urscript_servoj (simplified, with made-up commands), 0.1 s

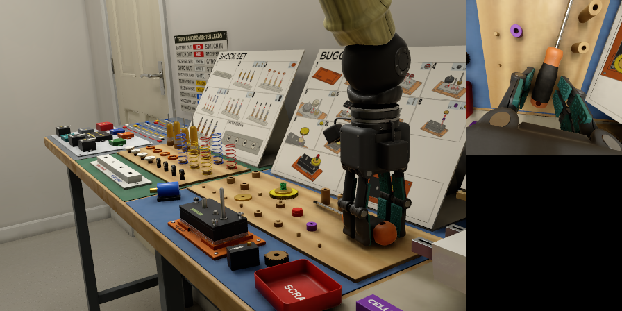R joints 121 2 -5 89 7 -32 109, 818 -285 21, 1 0 -100, 88 -48 1, 47. Torso joints 708. Camera 213 -556 291, 73 64 -24, 65 -76 -6
servoj([2.1198, 0.0317, -0.0884, 1.5615, 0.1178, -0.5540, 1.8947])
rq_move(149)
set_torso([0.708])

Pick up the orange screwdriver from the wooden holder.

servoj([2.1199, 0.0320, -0.0883, 1.5619, 0.1179, -0.5528, 1.8943])
